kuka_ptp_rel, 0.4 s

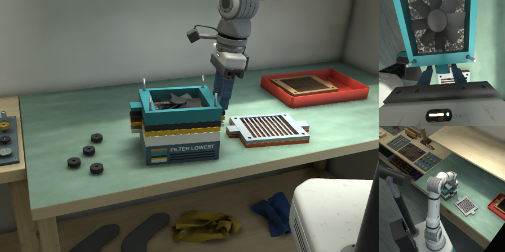R joints -47 18 116 8 43 118, 365 354 925, -2 11 -99, 97 22 0, 48. Torso joints 435. Camera -539 426 1302, 90 0 -45, 1 -100 3

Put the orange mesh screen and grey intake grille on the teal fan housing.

PTP_REL {A1 6.20, A2 -4.36, A3 1.69, A4 0.16, A5 3.46, A6 -6.02}
